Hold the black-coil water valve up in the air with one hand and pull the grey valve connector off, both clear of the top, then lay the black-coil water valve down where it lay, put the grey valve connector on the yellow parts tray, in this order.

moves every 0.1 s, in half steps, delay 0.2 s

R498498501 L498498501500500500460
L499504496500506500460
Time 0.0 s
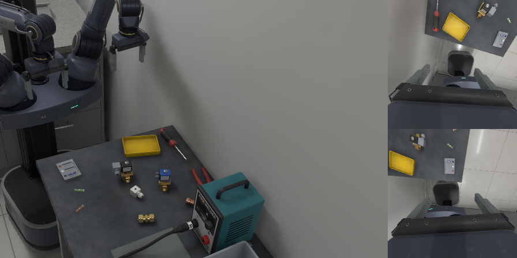C540 R406719539500600500423500436110e335663572 L465719593500600500423500436110e442663667

L500512484500516500460
L502526468500530500460
L505538449500544500467
R498500501 L505546437500554500500
L506550434499558498500
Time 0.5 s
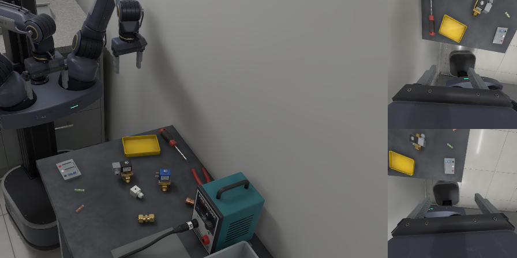C540 R406719539500600500423500436110e335663572 L466724586500600500412500452064e444664661

L505550437499558498500
L505548437497558500500
L506548434498556501500
L506548434500556500500
L506550434499558498500
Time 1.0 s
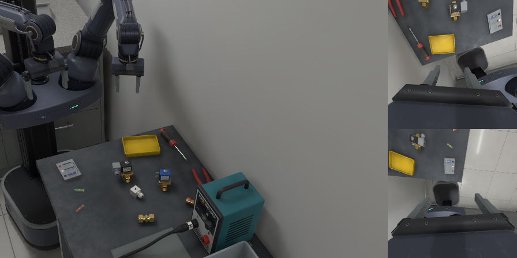C540 R406719539500600500423500436110e335663572 L468735571500600500400500496060e449667648

L505548437499558498500
L505550437500558500500
L507550435500558500500
L507548435497556500500
L505546437497556500500
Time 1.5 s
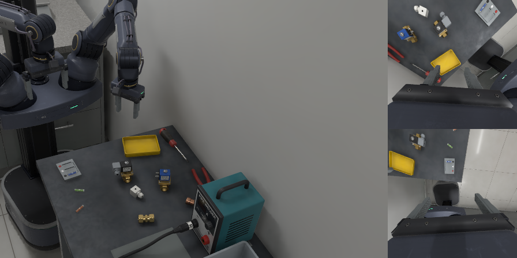C540 R406719539500600500423500436110e334663572 L470750552500600501414499551060e456679628

L505550437497558500500
L507550435499558498500
L507548435499556498500
L504546438500556500500
L504538451500546500500
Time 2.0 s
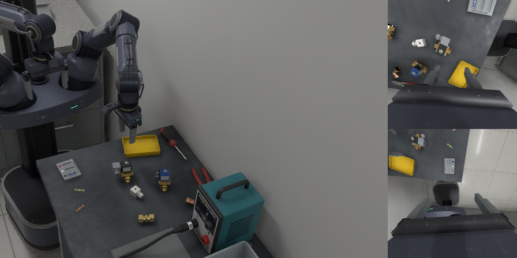C540 R406719539500600500423500436110e334663572 L472762535500600500449500586060e459693612

L502526465497532500500
L502512483497516500500
hold
hold
hold
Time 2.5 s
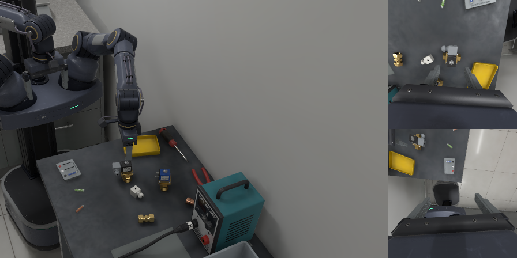C540 R406719539500600500423500436110e334663572 L473769527500600500472500596060e458703604

L498498501
hold
L498506501
L498534501
L497562500
L497578500
L497576500500500500484
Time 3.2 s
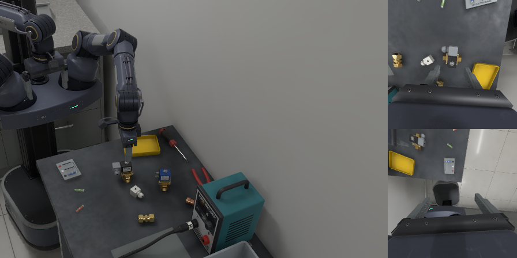C540 R406719539500600500423500436110e334663572 L472773527500600500472500596060e459705603

L498556501
L500532500
L500512503499500498500
L500504503
hold
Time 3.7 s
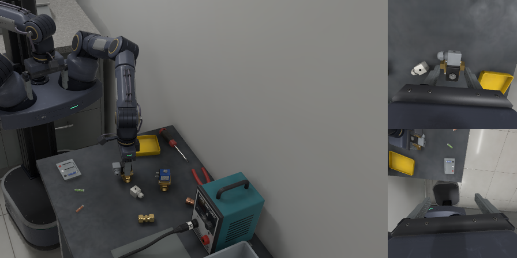C540 R406719539500600500423500436110e334663572 L472788526500600500472500596048e460709601

L498498501500500500460
L498498501500500500460
L498498501500500500470
hold
hold
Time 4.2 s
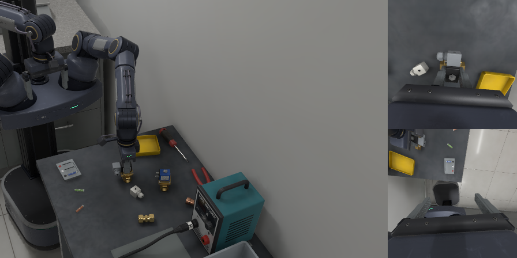C540 R406719539500600500423500436110e334663572 L472788526500600500472500596030e460709601

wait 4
L497496503
hold
hold
L500496503
R500498503500500500460
R504502499502502496460 L500492503
R512510496507502489460 L500482503
R524524486512506480500 L498466501
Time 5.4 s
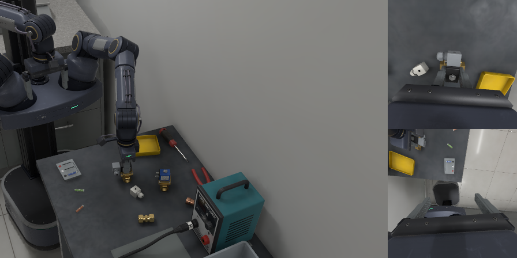C540 R406719539501600501423501436110e334663572 L472788526500600500472500596030e460709601

R540538476517508473460 L494452499498500501500
R551548467519510469465 L489442496496498508500
R555550463519508467500 L482440494496496514500
R557552462521510465500 L475442492491494520500
R557550462521510465500 L468448489490494526500
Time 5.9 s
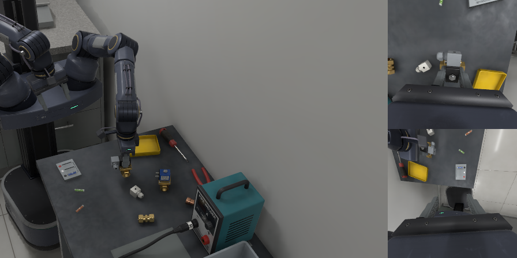C540 R415728533520597513422524442066e336664569 L471778525496600499471500596030e459706602

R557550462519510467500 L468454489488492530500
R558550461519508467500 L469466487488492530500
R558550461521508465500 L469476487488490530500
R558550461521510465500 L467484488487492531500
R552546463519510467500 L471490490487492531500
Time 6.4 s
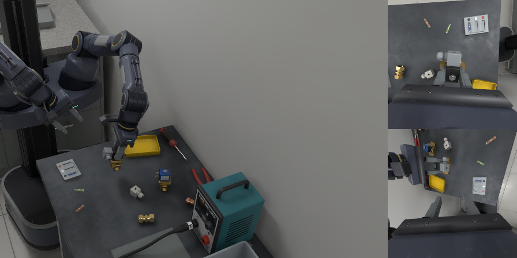C540 R431742522551581528431558457053e344672554 L462768521471595487463501593030e463706606

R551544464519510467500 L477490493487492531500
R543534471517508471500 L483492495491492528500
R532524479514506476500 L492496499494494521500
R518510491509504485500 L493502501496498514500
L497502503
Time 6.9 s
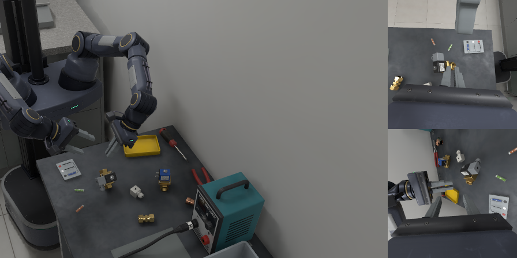C540 R443752513572560535446580473053e347684540 L457766519451584476457501590000e469709610

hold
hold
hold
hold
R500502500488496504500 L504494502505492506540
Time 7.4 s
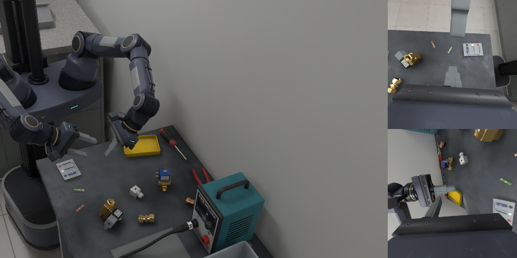C540 R444753513574557536448582475053e347685538 L457766519448582475457500590000e470710610

R499506496476492509500 L510486502511482514540
R504514489463488514500 L517480505520472522540
R508526481451484519500 L519476505525464528540
R514536473444482520500 L521474504529460533540
R519542467442482521500 L522472502529460533531
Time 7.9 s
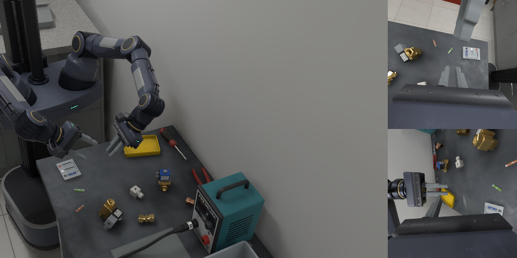C540 R445756510565571526444568453053e351683542 L460763519442577475443482580029e471713609

R521544462444482522500 L521472501529460533500
R521542460445482521500 L521474501528462531500
R521542460444482520500 L521474501529460533500
R521540460442482521500 L518474501528460531500
R521540462444482522500 L514478502528462531500
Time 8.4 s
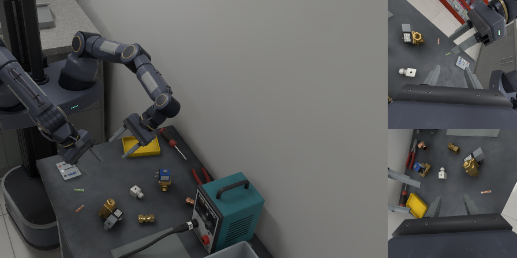C540 R450767501550586499446531422053e362683545 L465757519431567472430450551060e471718606

R521538462445482521500 L510482500528462531500
R521538460444482520500 L504488499529460533500
R518534462445484518500 L500490500528462531500
R514522473457488514500 L498494501520470525500
R510512484470492511500 L498496501514478517500
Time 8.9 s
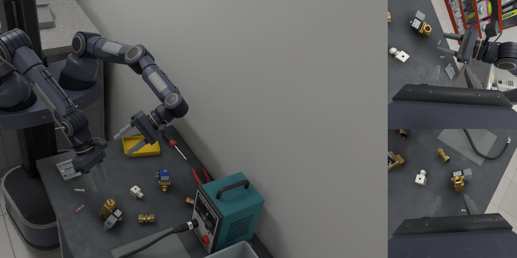C540 R456777491538585463459480411053e378686553 L468753518425555462438422511060e474720609

R504506492484496505500
R499502498494498502500
L497498500500500500500
hold
L497500503
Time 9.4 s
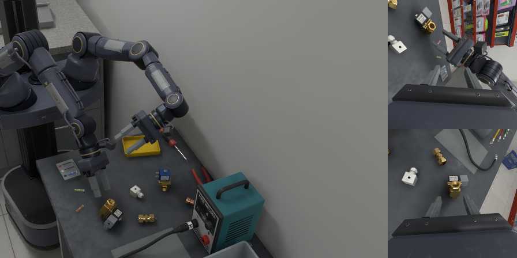C540 R458780487535579450466461414053e389689560 L469752518425550457446416496060e477718613

hold
hold
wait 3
R496498501
hold
hold
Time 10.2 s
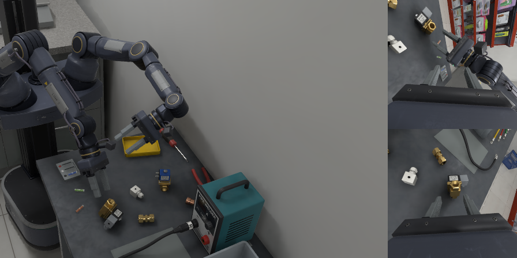C540 R457780487535579450466461414053e389689560 L469752518425550457446416496060e477718614

hold
R497498500503500500500
R497496497507500499500
R497494490513500500500
R499496486516498500500
R504512479514498499500
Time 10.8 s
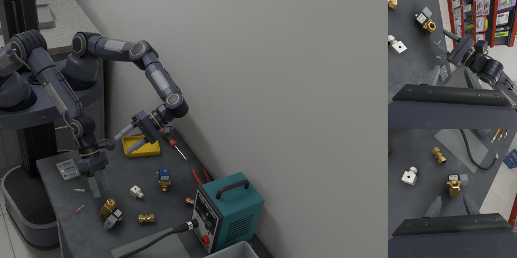C540 R457779487535581453466464413053e386689557 L469752518425550457446416496060e477718613

R511530476512498498500
R515542477507498499500
R518540481503500500490
R513530487500500500500
R508520494
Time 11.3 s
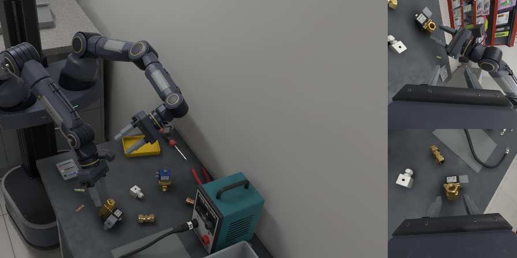C540 R460785481535585462467473409053e386698547 L469752518425550457446416496060e478718614

R502508496
hold
hold
R498498504500500500460
R497498503500500500460
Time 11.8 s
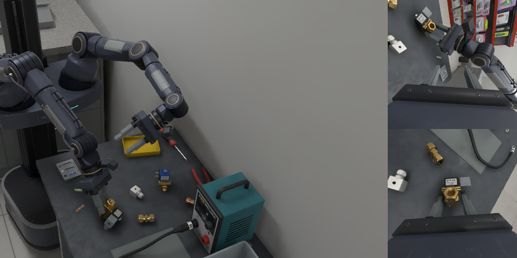C540 R461789479535585462467473410043e387701546 L469752518425550457446416496060e478718614

R498498501500500500468
hold
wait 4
R498488501
R498476501
R500454503499498496500
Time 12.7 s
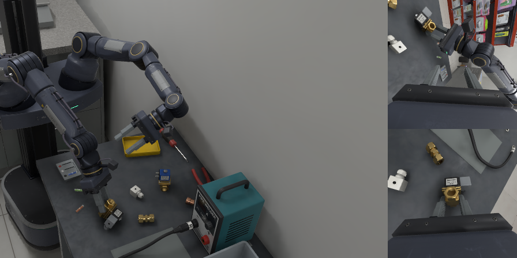C540 R461789479535586462467473409032e387701546 L469752518425550457446416496060e477718614

R499438508500494490500
R494430515500486484500
R494432521501480479500
R492442525501476473500
R493454529503474472500
